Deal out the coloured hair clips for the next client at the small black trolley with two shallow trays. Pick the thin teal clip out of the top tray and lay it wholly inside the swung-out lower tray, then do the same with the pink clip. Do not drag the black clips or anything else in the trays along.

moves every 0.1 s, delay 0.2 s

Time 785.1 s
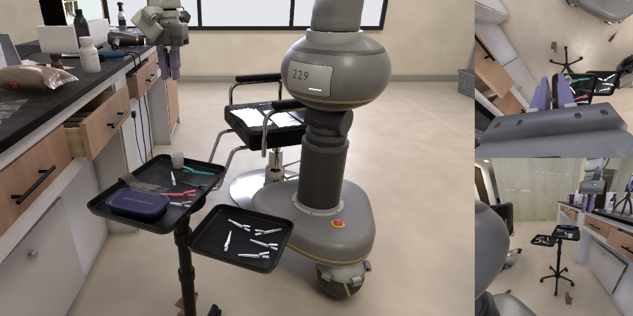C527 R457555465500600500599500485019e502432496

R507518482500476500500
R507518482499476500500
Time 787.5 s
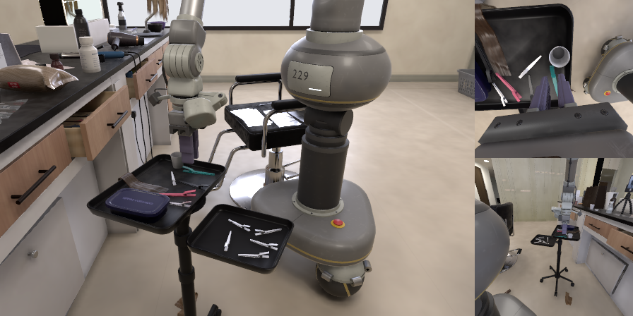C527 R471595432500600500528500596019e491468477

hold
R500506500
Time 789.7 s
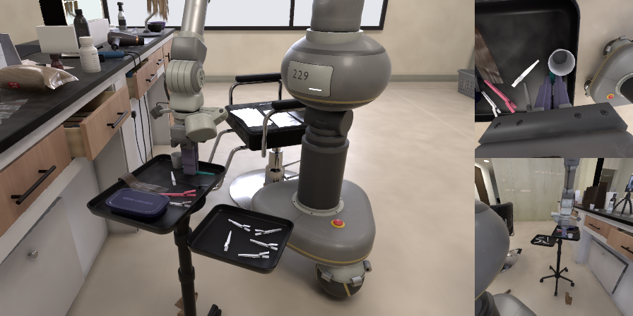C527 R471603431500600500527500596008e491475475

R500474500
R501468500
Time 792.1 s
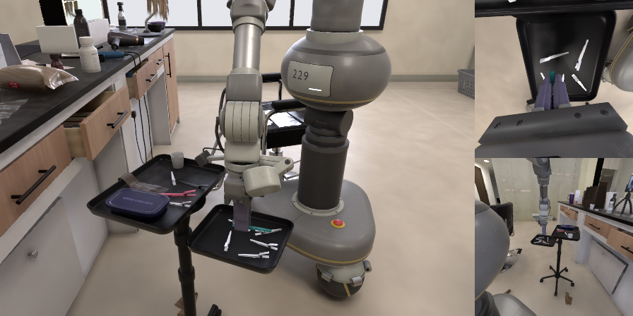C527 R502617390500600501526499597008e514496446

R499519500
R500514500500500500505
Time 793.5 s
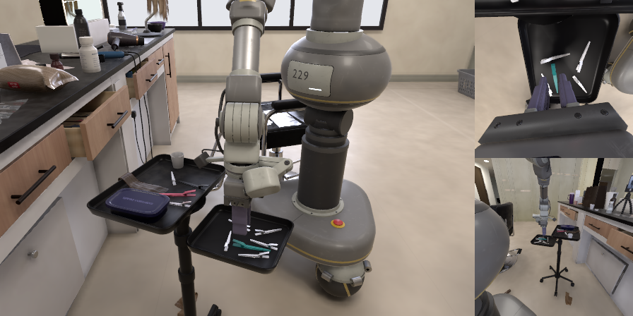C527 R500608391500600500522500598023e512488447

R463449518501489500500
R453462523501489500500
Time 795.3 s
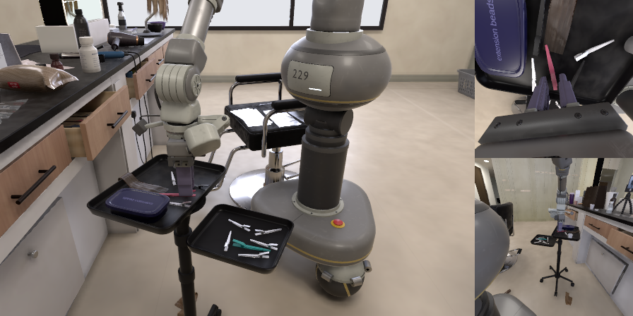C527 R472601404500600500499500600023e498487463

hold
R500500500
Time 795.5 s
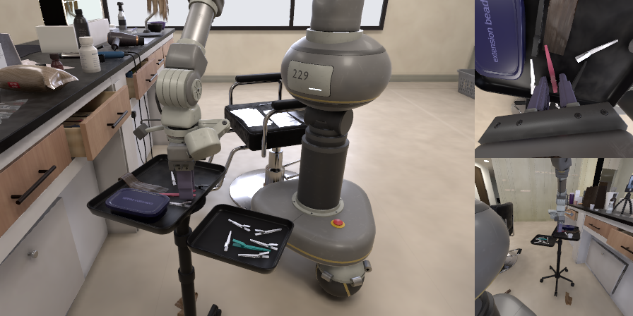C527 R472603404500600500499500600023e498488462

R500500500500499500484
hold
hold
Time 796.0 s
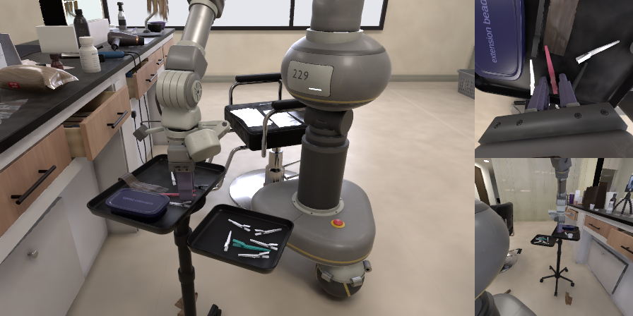C527 R472603405500600500498500600010e498488462

hold
hold
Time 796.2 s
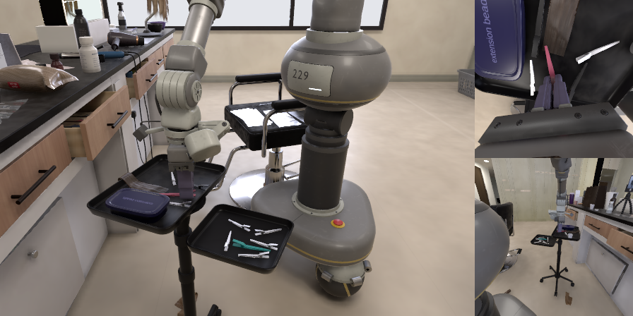C527 R472603405500600500498500600008e498488462

R500500500500500500497
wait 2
R501493500
R501485500
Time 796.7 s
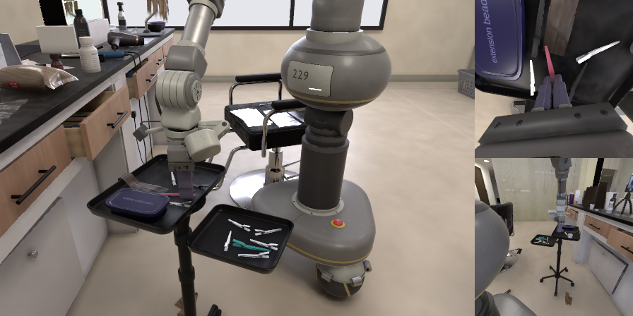C527 R472603404500600500498500600008e498488462

R500474500e497478505
R500468501e496475506
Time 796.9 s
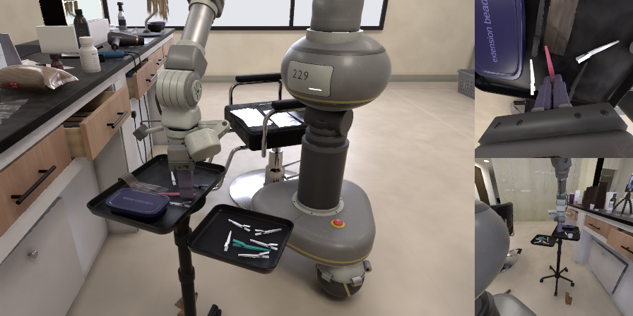C527 R472601404500600500498500600008e498486463

R500468500e497475507
R500474500e498481505
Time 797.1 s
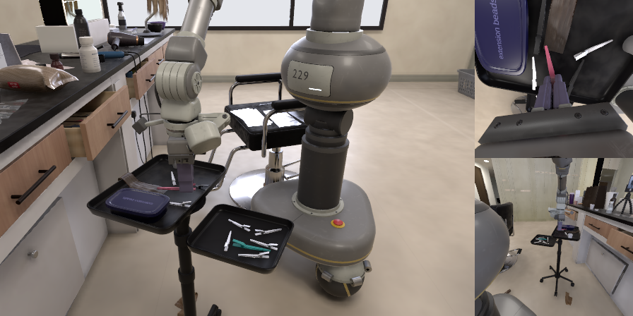C527 R472596404500600500498500600008e497482464

R500484500
hold
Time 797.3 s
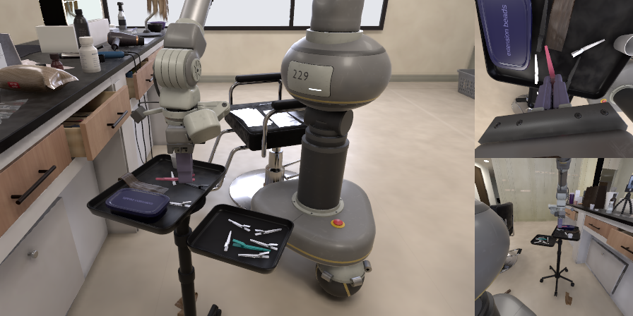C527 R472591404500600500498500600008e497478465

hold
hold
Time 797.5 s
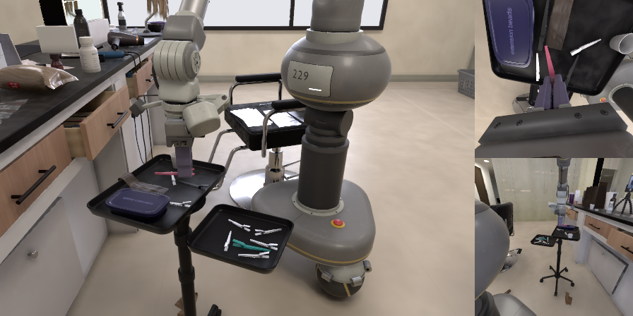C527 R472589404500600500498500600008e497477465

R511500498500503500500
R523500495500507500500
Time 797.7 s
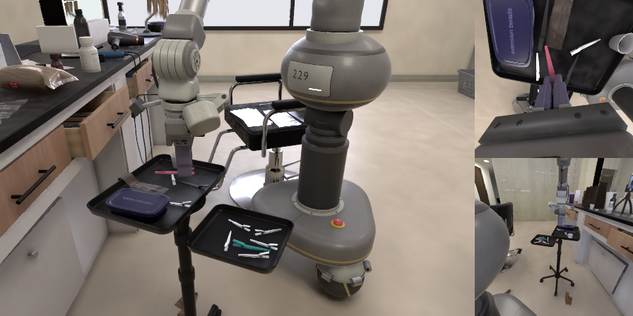C527 R472589404500600500498500600008e497477465

R533500493500513500500
R537499492500519500500
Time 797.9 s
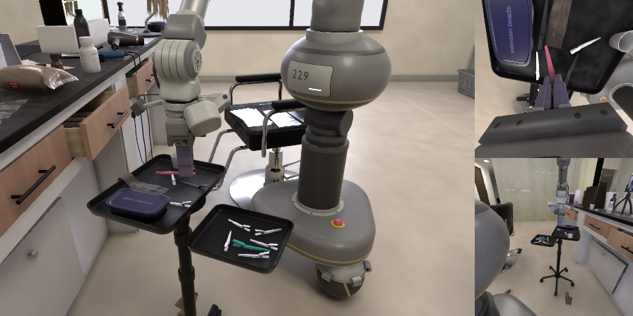C527 R475589404500600500502500600008e498476464

R537499492500522500500
R538499492500523500500
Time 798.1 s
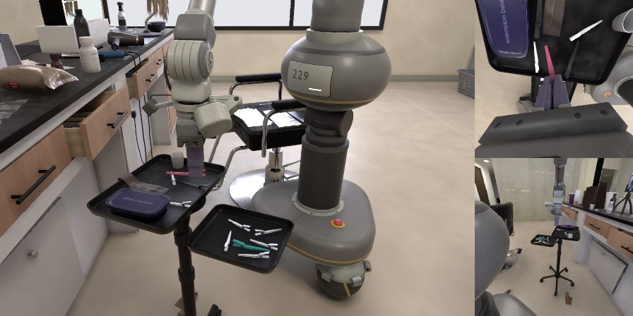C527 R481589403500600500512500599008e500473462

R537500492500523500500
R537501492500524500500
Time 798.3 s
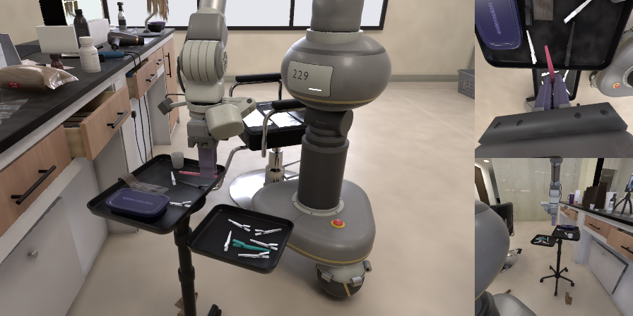C527 R487589401500600500525500597008e503470458

R532507493500524500500
R526515495500524500500
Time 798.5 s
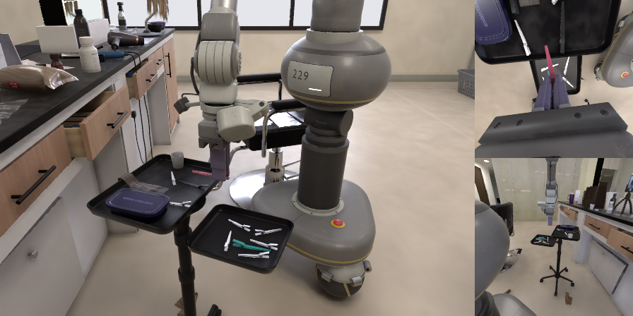C527 R494589400500600500538500592008e507468455

R517525496500523500500
R510532497500523500500
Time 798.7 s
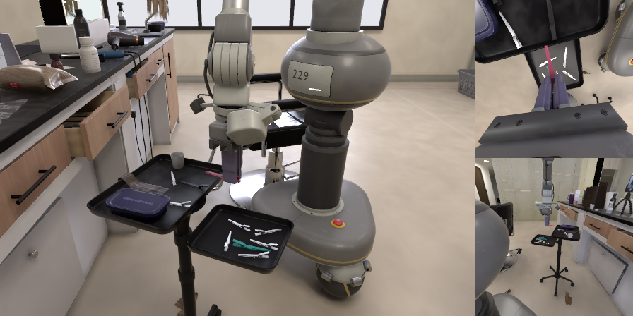C527 R499591399500600500552500586008e510468452

R505536499500523500500
R503538500500523500500
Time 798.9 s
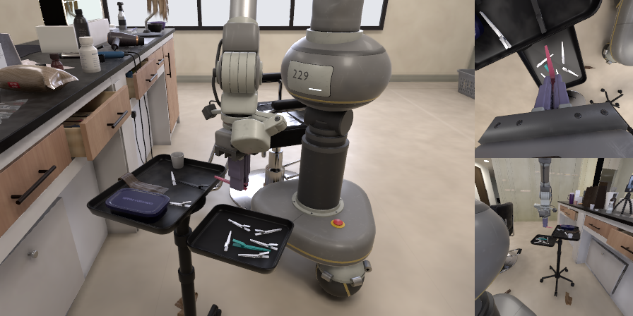C527 R501597398500600500563500578008e512471449

R502540500500522500500
R501543500500520500500
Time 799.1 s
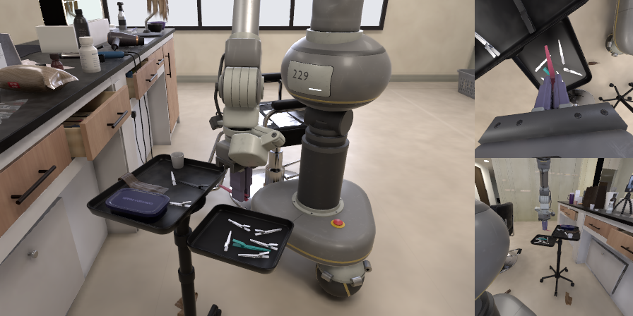C527 R501603398500600500573500568008e513476447

R501542500499514500500
R501538500
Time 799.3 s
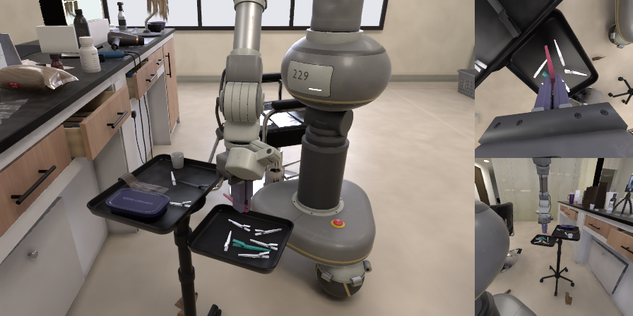C527 R502610398500600501581499558008e514483445

R500531500
R500524500
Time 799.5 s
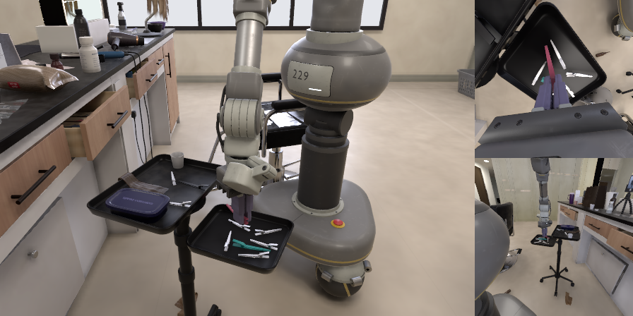C527 R502618398501600500585499553008e515490445

R500518500500500501500
R500513500500500501506
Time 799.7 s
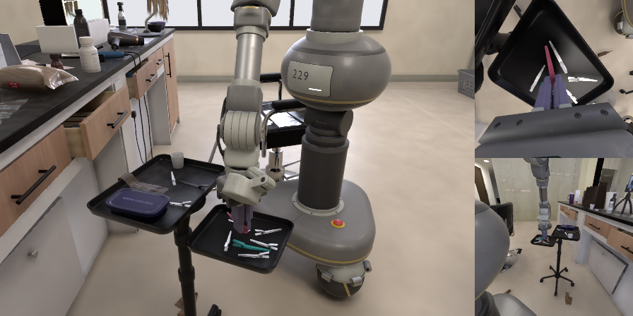C527 R502622398501600500585500553008e516494445

hold
R500503501500500500500
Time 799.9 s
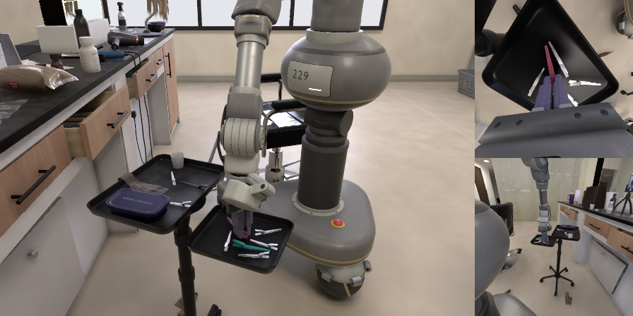C527 R502625398500600500585500553008e516497444

hold
hold
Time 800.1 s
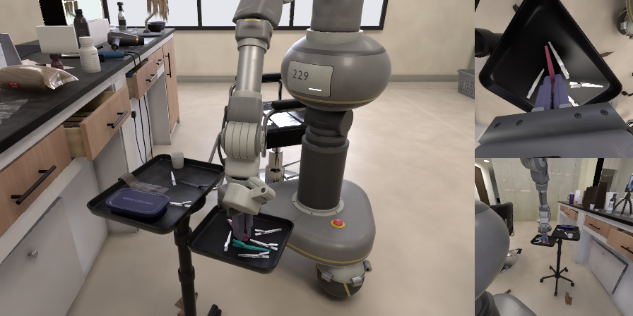C527 R502626398500600500585500553008e516498444

hold
hold
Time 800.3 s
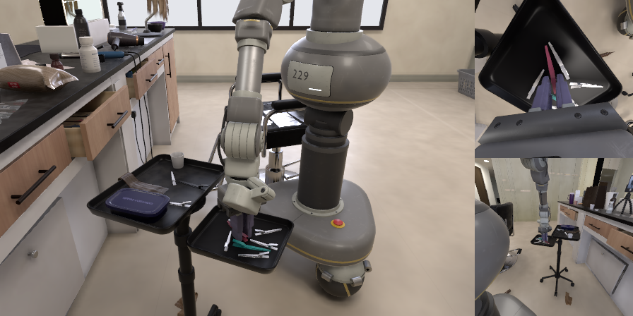C527 R502626398500600500585500553014e516498444

hold
R500488500
R501474500500500500540
R502455499500500500540
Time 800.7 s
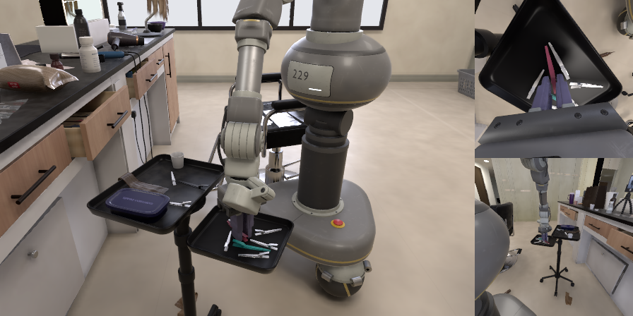C527 R502625398500600500585500553014e516497444

R505443498500500500540
R510438497500500500540
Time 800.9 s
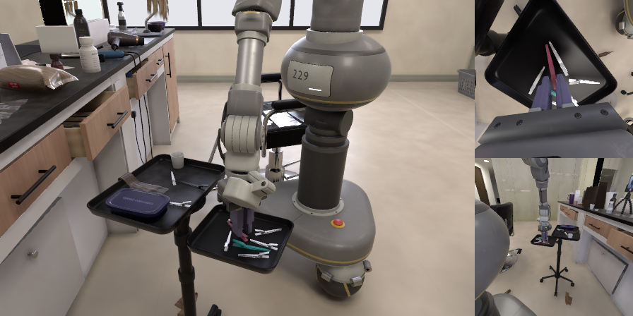C527 R502619398500600500585500553014e516490444

R514442497500500500540
R515454497501500499540
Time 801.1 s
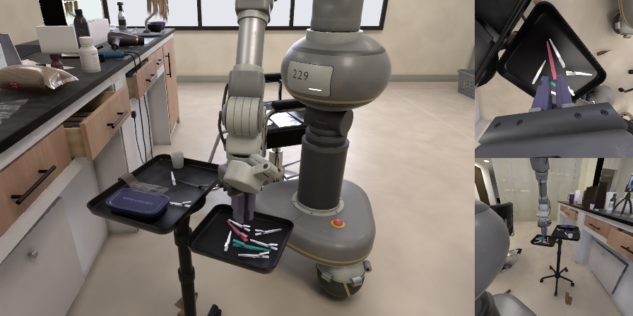C527 R503608397500600499585501553035e516480444

R513467497501500499540
R508482498
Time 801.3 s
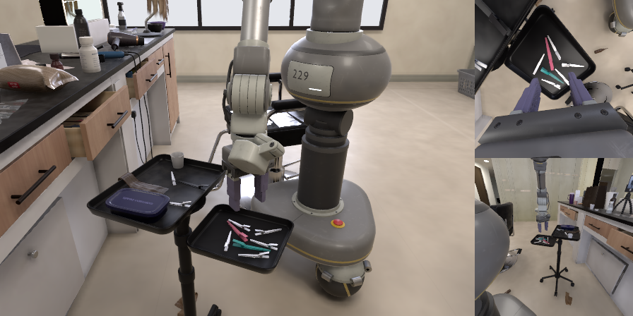C527 R506599397499600499585501553074e517471444

hold
hold
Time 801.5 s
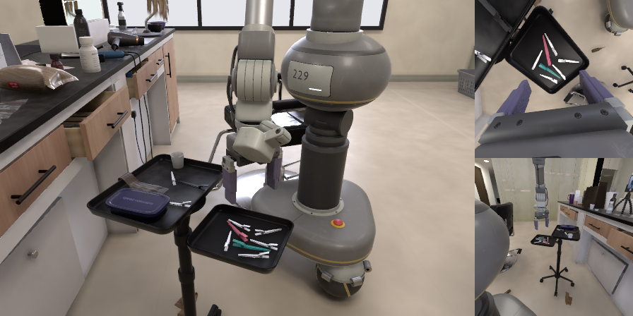C527 R507595396500600500585500553094e518468445

R500499500
hold
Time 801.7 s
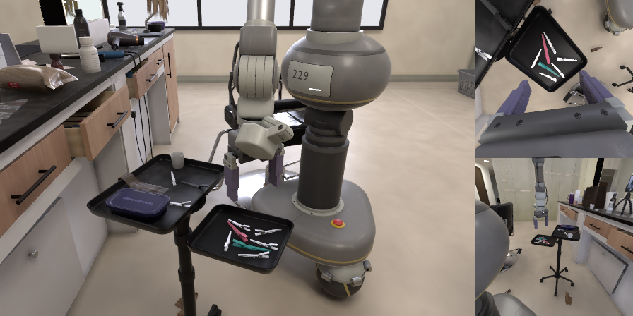C527 R508595396500600500585500553094e518467445

hold
hold
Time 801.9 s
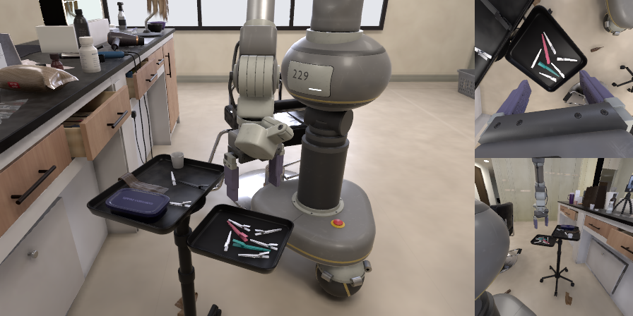C527 R508595396500600500585500553094e518467445

hold
hold
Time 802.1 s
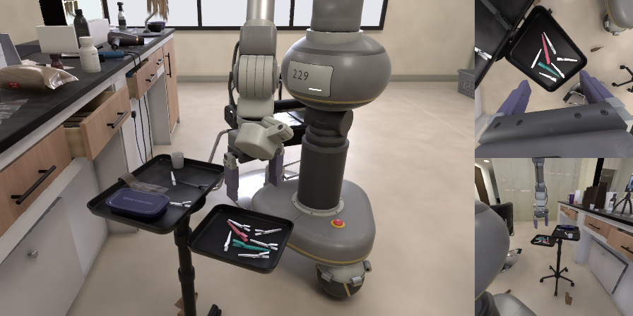C527 R508595396500600500585500553094e518467445

hold
hold
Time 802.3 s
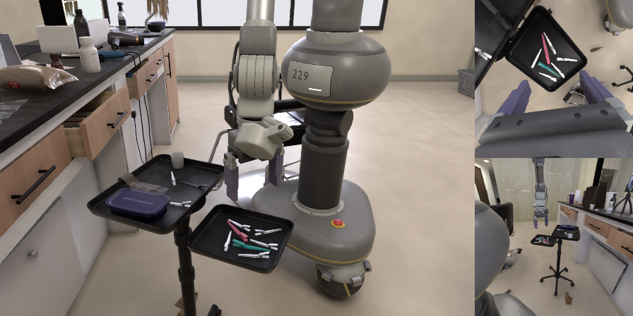C527 R508595396500600500585500553094e518467445

done
